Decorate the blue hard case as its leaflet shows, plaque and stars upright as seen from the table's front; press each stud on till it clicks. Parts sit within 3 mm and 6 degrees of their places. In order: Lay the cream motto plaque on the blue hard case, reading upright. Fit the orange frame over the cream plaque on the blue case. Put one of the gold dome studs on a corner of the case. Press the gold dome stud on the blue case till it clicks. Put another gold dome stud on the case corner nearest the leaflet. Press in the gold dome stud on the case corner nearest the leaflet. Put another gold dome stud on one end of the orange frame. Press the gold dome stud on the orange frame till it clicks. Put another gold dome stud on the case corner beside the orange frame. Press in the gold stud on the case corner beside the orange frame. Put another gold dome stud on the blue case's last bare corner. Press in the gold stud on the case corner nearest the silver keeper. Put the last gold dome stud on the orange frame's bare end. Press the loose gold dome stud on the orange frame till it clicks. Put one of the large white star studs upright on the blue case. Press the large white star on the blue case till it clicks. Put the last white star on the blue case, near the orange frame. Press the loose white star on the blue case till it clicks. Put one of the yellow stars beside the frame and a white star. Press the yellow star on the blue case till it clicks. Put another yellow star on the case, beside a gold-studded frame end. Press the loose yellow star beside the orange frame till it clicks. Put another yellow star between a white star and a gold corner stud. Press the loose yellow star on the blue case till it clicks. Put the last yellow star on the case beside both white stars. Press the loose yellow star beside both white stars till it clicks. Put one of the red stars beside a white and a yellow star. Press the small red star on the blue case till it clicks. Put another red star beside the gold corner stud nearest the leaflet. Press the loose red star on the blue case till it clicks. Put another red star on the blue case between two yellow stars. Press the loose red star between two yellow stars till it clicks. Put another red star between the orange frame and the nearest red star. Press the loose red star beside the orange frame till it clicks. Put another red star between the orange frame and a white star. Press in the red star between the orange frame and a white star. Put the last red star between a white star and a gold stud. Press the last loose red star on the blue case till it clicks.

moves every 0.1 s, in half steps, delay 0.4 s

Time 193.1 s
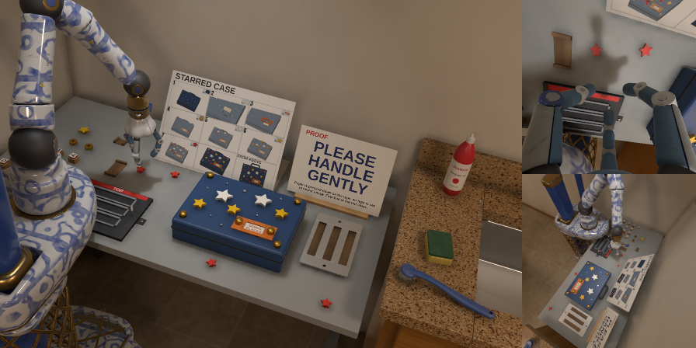C539 R432770601502600502579500439046t500469646i527516647m473515646e381647579

R408520594500510503500
R408522594501510502500e442554529
R408524594501508502500e446560528
R413528591501506502500
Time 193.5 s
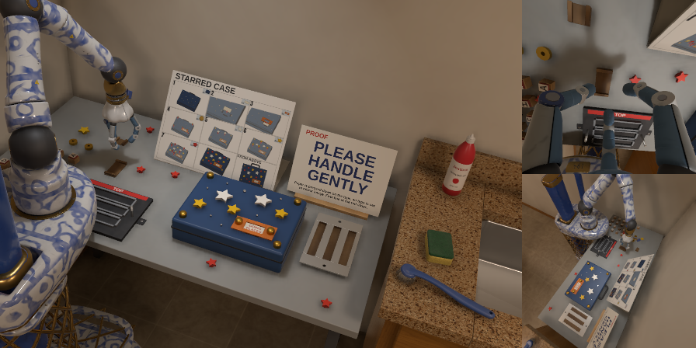C539 R411774622501600501574500433046t500469646i527516647m473515646e366654585

R418532590501506502500
R426534578501506502500
R443536561
R464536542
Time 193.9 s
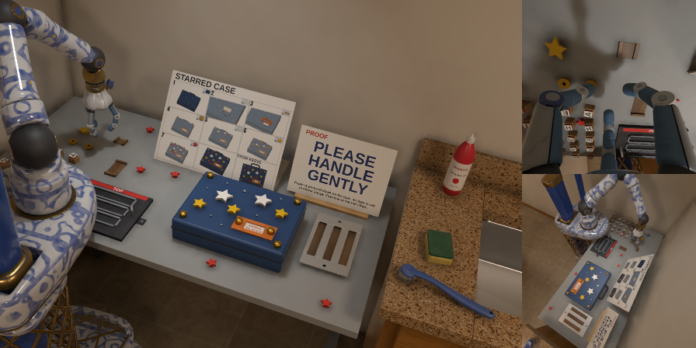C539 R391779643501600500570499428046t500469646i527516647m473515646e353666591

R484536522501502502500
R499526508
R502510503
R503502500503500500500
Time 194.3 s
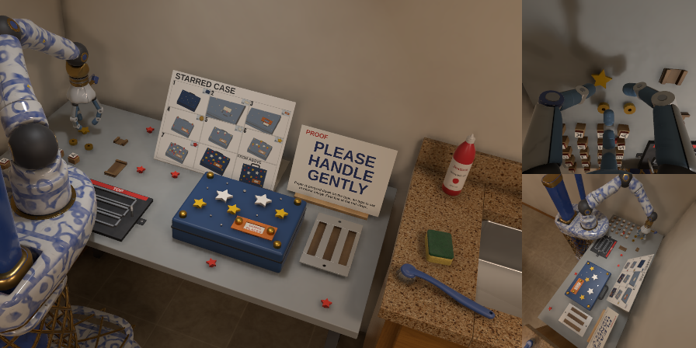C539 R375786660501600499567499426046t500469646i527516647m473515646e347680598

hold
hold
R501508502t500504500i495497500m504498500
R504518505
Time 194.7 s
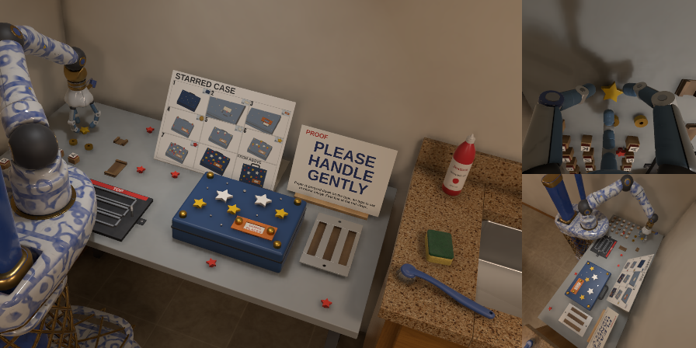C539 R372791663500600499566499425046t500469646i527516647m473515646e347685600

R504520505t500504500i495497500m504498500
R501516502t500504500i495497499m504498500
Rt500504500i495497499m504498500
Rt500504500i496497500m504498500
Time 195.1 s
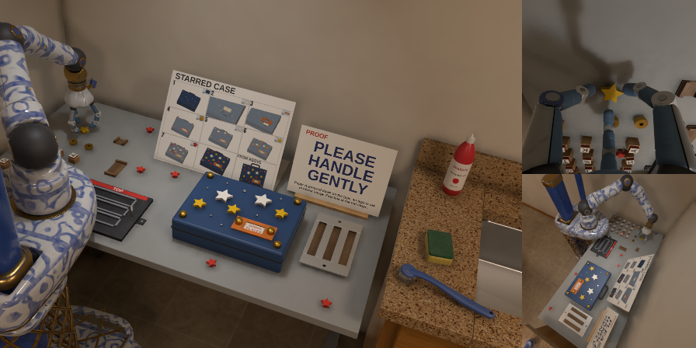C539 R373792663500600500566500425045t500470646i526516647m473515646e347685600

Rt500504500i496498500m504498500
Rt500504500i497498500m504498500
Rt500504500i496497500m504498500
Rt500502499i497498498m503498498
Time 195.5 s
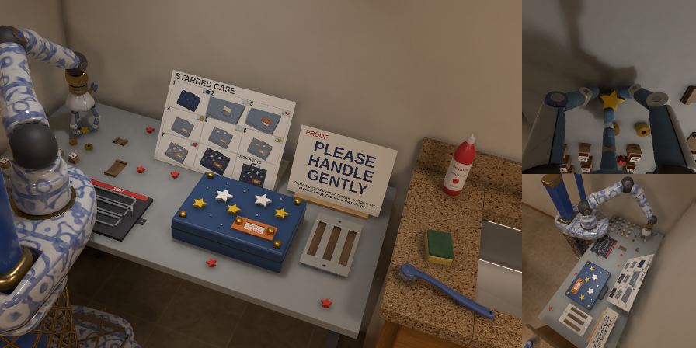C539 R373796664500600500566500425033t500475646i520512646m478512646e347688601

R502498499t500503498i495497497m505497497
R508480497
R517462492i496498498m504498498
R542456476
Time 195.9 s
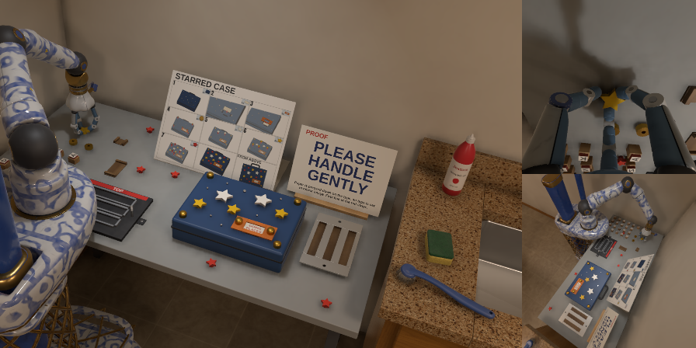C539 R373796664500600500566500425026t500479647i517510647m481511647e347687601

R569458458500498500500e522450486
R591460444498496501500e533448487
R603464437498496501500e544450489
R608470433500496500500
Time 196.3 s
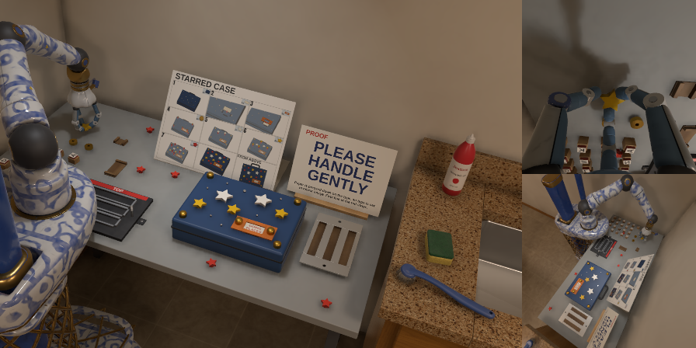C539 R376790662500600501566500425026t500478646i517510646m482511646e348684600

R609472432499496498500
R611474431m503497499
R614476431499496498500
R612478433500494500500
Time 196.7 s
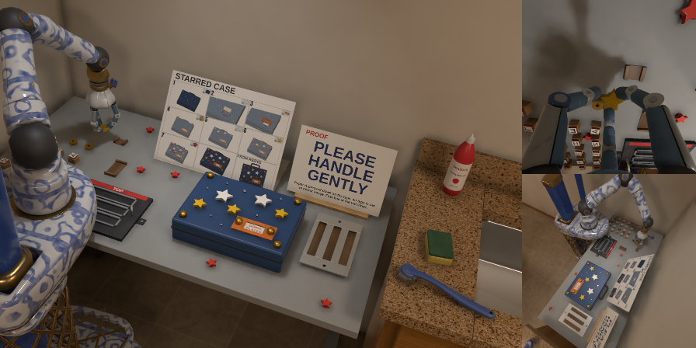C539 R396782649499600501568501427026t500478646i517510646m482511646e355672597

R611478431
R611480431497496500500e564488495
R611480431497494500500e564494495
R611482431499496498500e570494492
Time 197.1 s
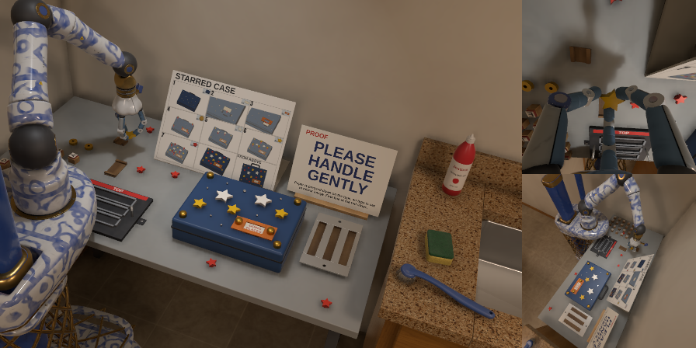C539 R421777634500600501570501429026t500478646i517510646m481511646e369663595

R611482431499496498500e571498491
R611482431500496500500e574502489
R611484431500496500500
R611486431499496498500
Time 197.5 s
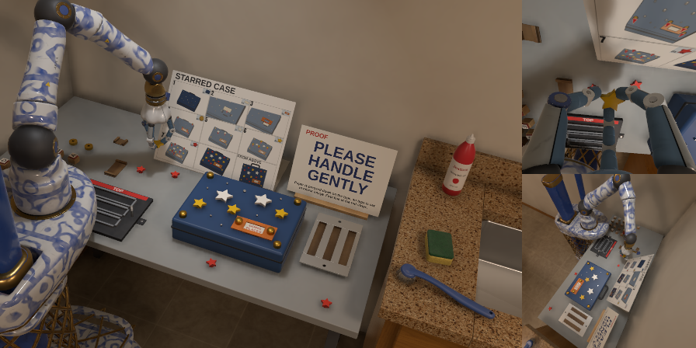C539 R445772618500600500573501432026t500478646i517510646m481511646e385660593

R609488432499496498500
R611488431502496499500
R611492431502496499500
R606496432
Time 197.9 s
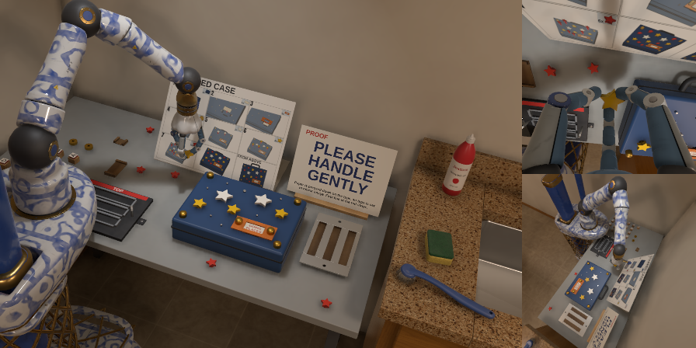C539 R470769602499600500575501434026t500478646i517510646m481511646e402660590

R600500437500498497500
R583510447500496497500e564540479
R564518459
R537526477
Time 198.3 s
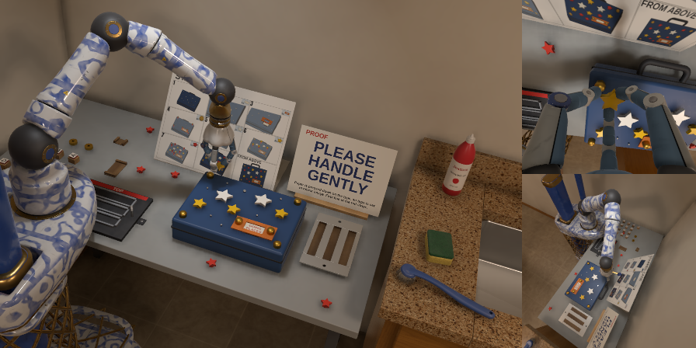C539 R494767587499600500577501436026t500478646i517510646m481511646e420665585

R516528491
R504518499
hold
hold
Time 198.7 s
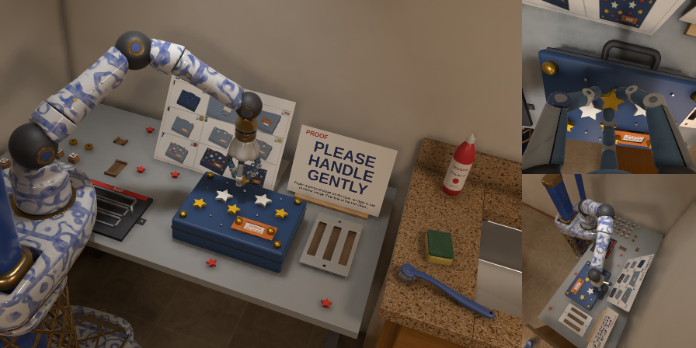C539 R511769576500600500578500438026t500478646i517510646m481511646e435673580

hold
hold
hold
R498498501
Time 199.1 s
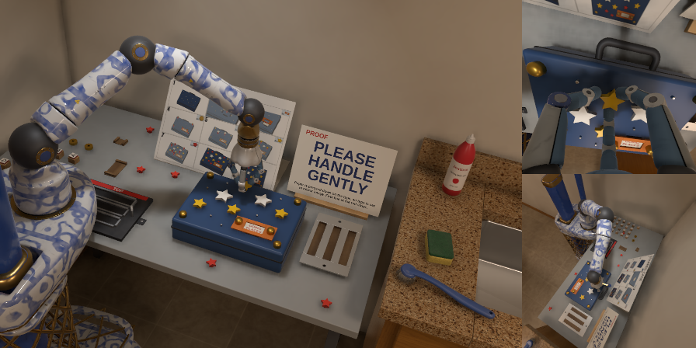C539 R512772576500600500578500438026t500478646i517510646m481511646e438676579

Ri497498499m505497498
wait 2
R502502499500502503500
R504504499499502506500
R504506499498500504500
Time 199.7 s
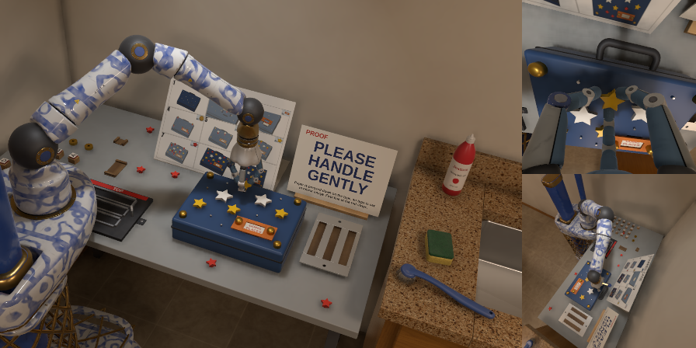C539 R512772576500600500578500438026t500478646i517510646m481510646e438676579

R500506500
R498506501
R500506500
R500508500
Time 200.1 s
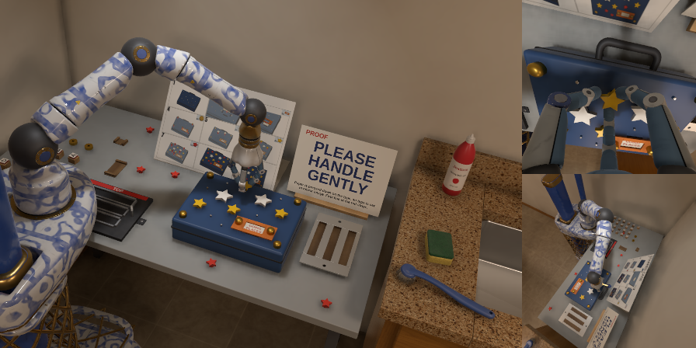C539 R512773576498600499578501437026t500478646i517510646m482511646e439677579

R500508500
R500504500
hold
hold
